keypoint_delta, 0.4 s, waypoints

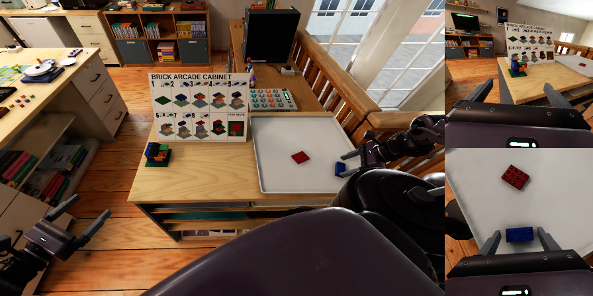R 486 572 370, -41 89 19, 42 0 91, 78. L -380 487 175, 36 19 91, 93 0 -37, 110. Base. Head -31 51. Camera 617, 0 78 63, 100 0 0

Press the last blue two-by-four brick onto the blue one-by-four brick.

R500519500501499500501500500 L500500501 B500500500 E500500
